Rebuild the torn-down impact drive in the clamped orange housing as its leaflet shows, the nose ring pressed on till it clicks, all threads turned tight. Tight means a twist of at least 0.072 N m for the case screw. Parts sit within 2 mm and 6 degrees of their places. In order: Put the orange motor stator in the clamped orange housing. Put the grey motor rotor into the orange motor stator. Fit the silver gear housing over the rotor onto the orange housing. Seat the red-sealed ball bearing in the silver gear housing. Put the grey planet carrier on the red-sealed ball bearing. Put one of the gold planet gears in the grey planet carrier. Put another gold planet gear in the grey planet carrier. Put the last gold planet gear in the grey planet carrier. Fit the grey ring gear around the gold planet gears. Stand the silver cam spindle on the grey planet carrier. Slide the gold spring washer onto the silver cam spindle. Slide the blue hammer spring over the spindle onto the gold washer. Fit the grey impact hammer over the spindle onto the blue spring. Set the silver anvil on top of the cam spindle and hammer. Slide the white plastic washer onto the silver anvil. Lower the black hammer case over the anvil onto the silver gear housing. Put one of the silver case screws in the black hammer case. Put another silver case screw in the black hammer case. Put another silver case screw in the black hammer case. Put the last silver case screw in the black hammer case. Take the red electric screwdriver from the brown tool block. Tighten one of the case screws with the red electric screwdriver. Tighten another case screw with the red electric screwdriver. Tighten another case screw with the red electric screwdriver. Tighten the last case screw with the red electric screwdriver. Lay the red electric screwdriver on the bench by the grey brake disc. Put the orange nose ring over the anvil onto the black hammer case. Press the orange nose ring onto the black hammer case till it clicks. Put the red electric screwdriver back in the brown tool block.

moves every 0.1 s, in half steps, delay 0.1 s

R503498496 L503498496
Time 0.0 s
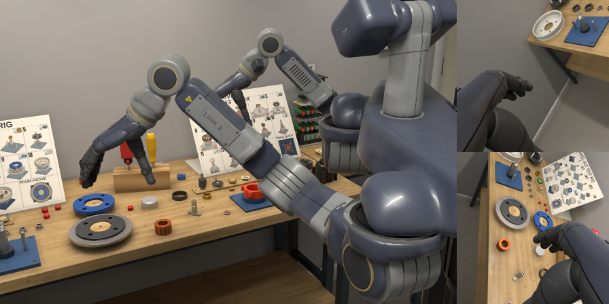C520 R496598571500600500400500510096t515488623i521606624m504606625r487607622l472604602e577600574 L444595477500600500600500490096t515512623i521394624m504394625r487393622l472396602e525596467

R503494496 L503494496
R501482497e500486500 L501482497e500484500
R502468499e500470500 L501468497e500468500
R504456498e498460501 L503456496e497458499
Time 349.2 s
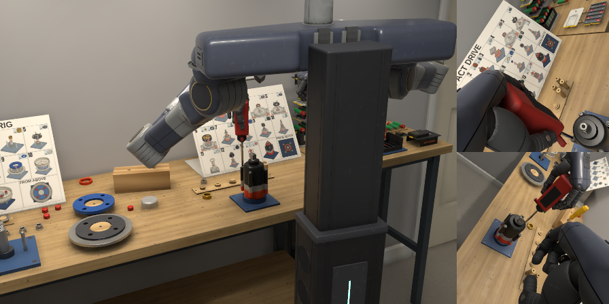C520 R564605645501600499406500466007t518531606i518563608m506544574r490540566l479539559e639577609 L507615627504600503471504404033t526479624i520429625m504433625r488439621l472434609e445609562

Lt495455480r501504499
hold
hold
Lt493455480r500499500
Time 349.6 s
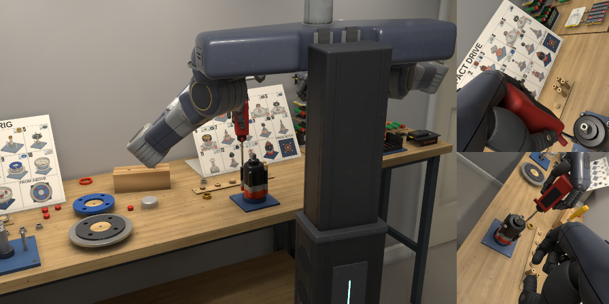C520 R564605645501600499406500466007t518531606i518563608m506544574r490540566l479539559e639577609 L506615627504600503473504404033t527479624i519429625m504433625r488440620l472434609e445609562

hold
hold
Lr500503499
hold
hold
Lt492455480r500501500
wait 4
L502502495
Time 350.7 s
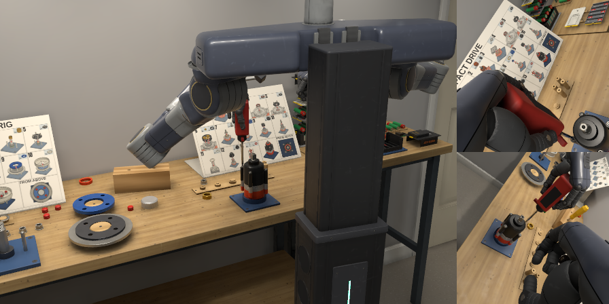C520 R564605645501600499406500466007t518531606i518563608m506544574r490540566l479539559e639577609 L507615627504600504473505404033t526479624i519429625m504433625r488439620l472434609e445609562

L502492495498504501500
L503488496500498500500
L503484496502494499500
L500482496500490500500
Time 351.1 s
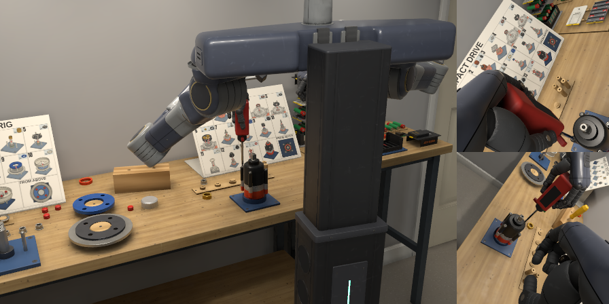C520 R563605646501600499406500466007t518531606i518563608m506544574r490540566l479539559e640577609 L507615627504600503475504403033t525479624i519429625m504433625r487439621l472434609e445609563

L500482496500488500500
L500482496502486499500t497455480
L499490494500486500500
L501500497498484501500t500455480r501506498
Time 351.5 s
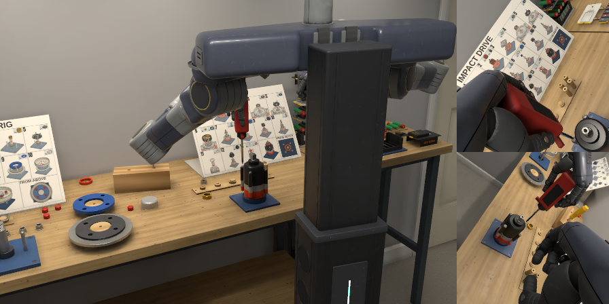C520 R564605645501600499406500466007t518531606i518563608m506544574r490540566l479539559e640577609 L507612627504600504485505401034t522479624i520429625m504431625r487437621l472434609e446608565

L499500498498484501500e504494511
L497498499500484500500
L498496496500486500500
L500490496500492500500
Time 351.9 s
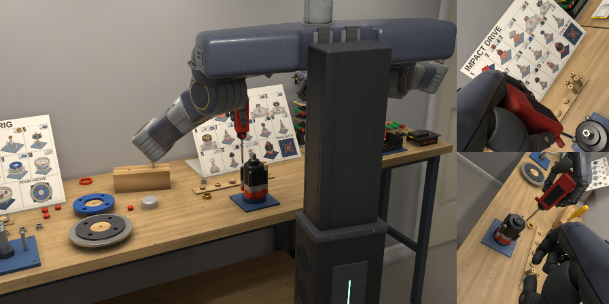C520 R564605646501600499406500466007t518531606i518563608m506544574r490540566l479539559e640577609 L507613627503600504497504400034t522479624i520429625m504431625r488437621l472434609e447607567

L500480496500496500500
L501466497
L501456497
L501468497
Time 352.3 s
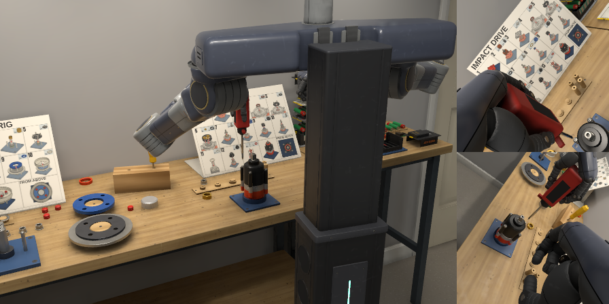C520 R564605646501600499406500466007t518531606i518563608m506544574r490540566l479539559e640577609 L507607627503600504500504400034t522479624i520429625m504431625r488437621l472434609e448605570

hold
L498498496
hold
hold
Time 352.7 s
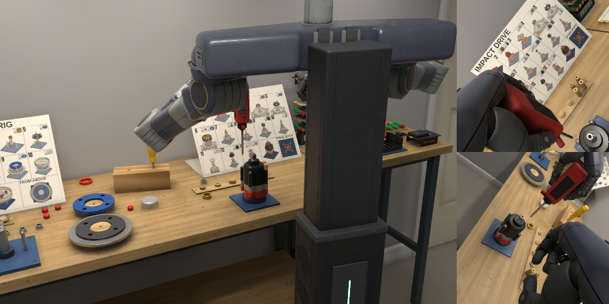C520 R564605646501600499406500466007t518531606i518563608m506544574r490540566l479539559e640577609 L507605627503600504500504400034t522479624i520429625m504431625r488437621l472434609e448602573

hold
L471502493t501455480e479506478
L439510488e464516451
L415514483500502500500e459526429
L403516481r500504499e464530417
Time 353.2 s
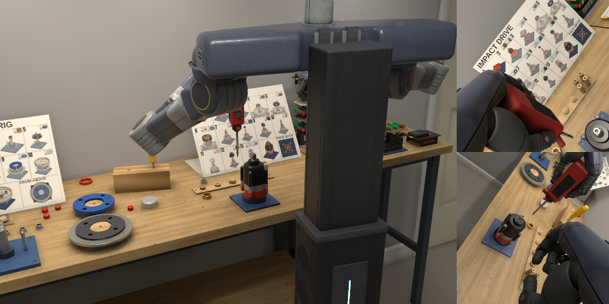C520 R564605646501600499406500466007t518531606i518563608m506544574r490540566l479539559e640577609 L501606626503600504500504400034t524479624i520429625m504432625r488438621l472434609e444604567

L396516482501502502500e469530414
L396518482e479528416
L399518483500502500500r500502499e486524421
L399518483500502500500e492520427
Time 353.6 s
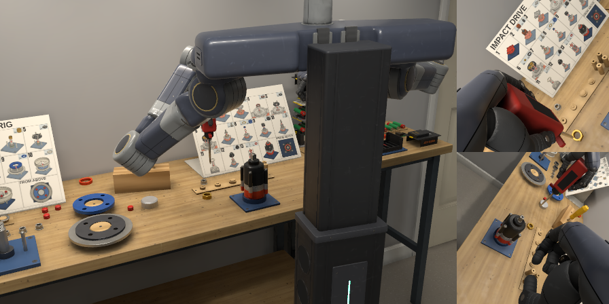C520 R563605645501600499406500466007t518531606i518563608m506544574r490540566l479539559e640577609 L478611623502600504498504400034t524479624i520429625m504432625r487438621l472434609e438611549

L397518484e495516437
L397518484501502502500e497510445
L400518484r501504499e497506454
L399516487501502502500e495500466
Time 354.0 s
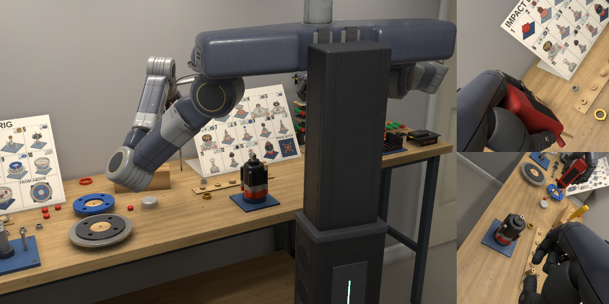C520 R563605646501600499406500466007t518531606i518563608m506544574r490540566l479539559e640577609 L453616619502600504497505400034t524479624i520428625m504432625r487438621l472434609e437615531

L399514503e488490486
L402512522500502500500r500502499e481478506
L413510546e477468529
L425506567e476460548
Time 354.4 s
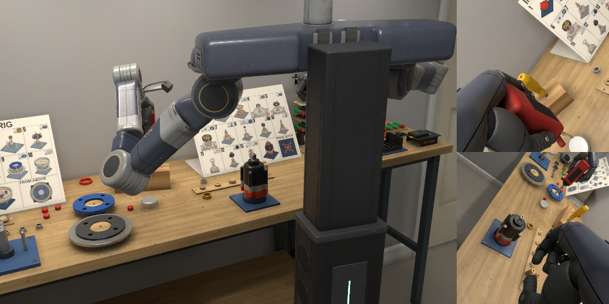C520 R563605645501600499406500466007t518531606i518563608m506544574r490540566l479539559e640577609 L433620621503600504495504400034t524479624i520429625m504432625r487438621l472434609e434613529

L440500581r501504499
L451496589
L459496591
L465496586t499455480r500502499
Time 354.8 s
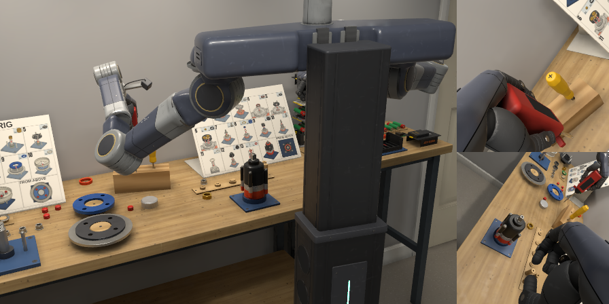C520 R563605646501600499406500466007t518531606i518563608m506544574r490540566l479539559e640577609 L418621638503600504495504400034t524479624i520429625m504432625r488438621l472434609e430604542

L474502565502500504500
L484508541
L494504519501500502500r501504499
hold
